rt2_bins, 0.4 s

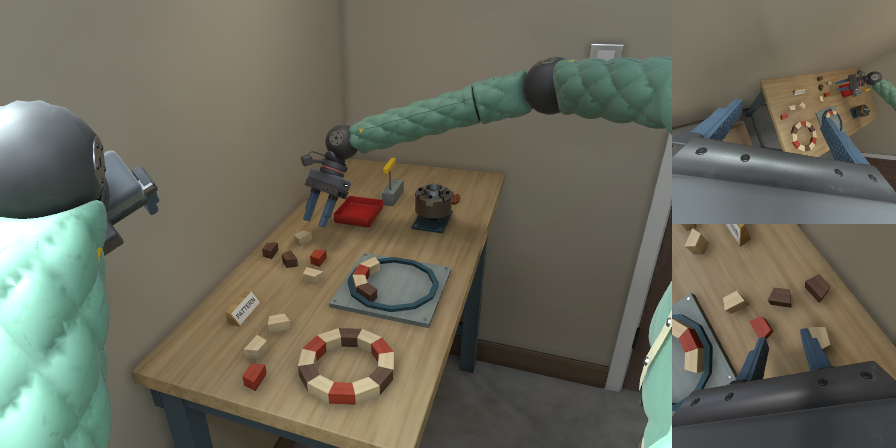R 914 -447 907, 12 54 -83, 97 -23 -1, 46. L 711 254 1271, 57 -49 -66, -39 -87 31, 110. Base. Camera 227 547 1539, 47 -75 -47, -86 -51 -5

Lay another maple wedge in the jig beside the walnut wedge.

0 166 119 110 124 129 136 149 129 129 127 128 128 128 0 128 128 128
